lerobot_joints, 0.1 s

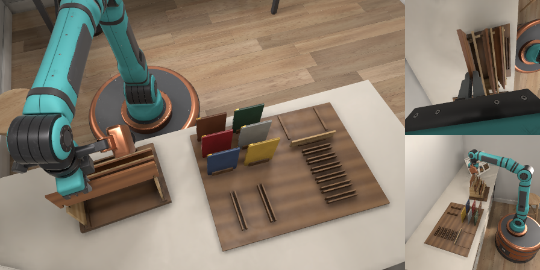R joints 26 5 83 0 92 -108, 636 -286 253, 0 0 -100, -99 15 0, 5. Base. Camera 998 -154 930, -45 23 -86, 47 88 -1
{"j1.pos": 26.4, "j2.pos": 4.6, "j3.pos": 82.8, "j4.pos": -0.1, "j5.pos": 92.4, "j6.pos": -108.0, "grip.pos": 5, "forward.pos": 0.0, "left.pos": 0.0, "turn_left.pos": 0.0}

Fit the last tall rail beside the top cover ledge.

{"j1.pos": 26.4, "j2.pos": 4.2, "j3.pos": 83.8, "j4.pos": -0.1, "j5.pos": 91.8, "j6.pos": -107.9, "grip.pos": 0, "forward.pos": -0.1, "left.pos": 0.0, "turn_left.pos": 0.0}
